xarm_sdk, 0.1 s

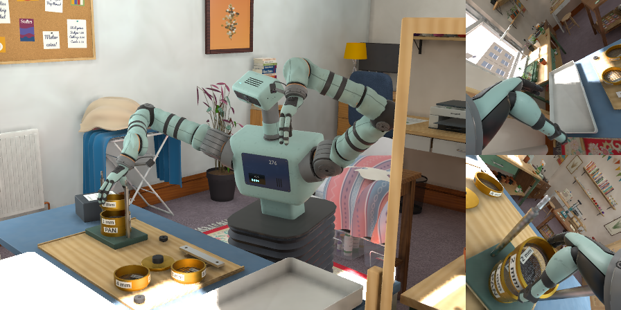R 526 -358 964, 9 -1 -100, 99 -9 9, 81, tips 13 -14 101, 18 94 101, 4 93 104. L 450 236 1233, 0 0 -100, -96 -27 0, 81, tips 13 10 103, 18 -89 104, 3 -90 105. Base. Camera 1831 925 1557, -82 -52 -24, -53 85 1
right.set_servo_cartesian([525.5, -357.9, 963.7, 175.0, 0.2, 84.6])
right.set_gripper_position(850)
right.move_thumb(13.4, -14.0, 100.9)
right.move_index(17.6, 93.6, 101.4)
right.move_middle(3.7, 92.7, 104.4)
left.set_servo_cartesian([449.7, 236.5, 1233.3, 179.8, 0.3, -74.1])
left.set_gripper_position(850)
left.move_thumb(12.8, 10.3, 103.3)
left.move_index(17.8, -89.1, 104.2)
left.move_middle(3.4, -89.6, 105.2)
base.move(0.0, 0.0, 0.0)

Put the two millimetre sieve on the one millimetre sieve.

right.set_servo_cartesian([526.0, -357.9, 957.5, 175.1, 1.2, 84.6])
right.set_gripper_position(843)
right.move_thumb(11.3, -4.4, 102.8)
right.move_index(16.8, 81.6, 105.0)
right.move_middle(4.7, 81.7, 105.4)
